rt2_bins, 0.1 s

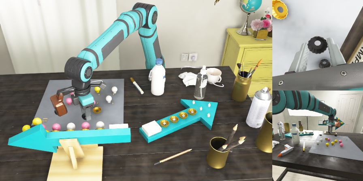R 829 -112 77, 0 0 -100, 63 78 0, 38. Camera 1551 368 834, -75 -27 -60, -33 94 0

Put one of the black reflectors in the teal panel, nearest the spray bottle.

0 117 144 131 128 128 128 176
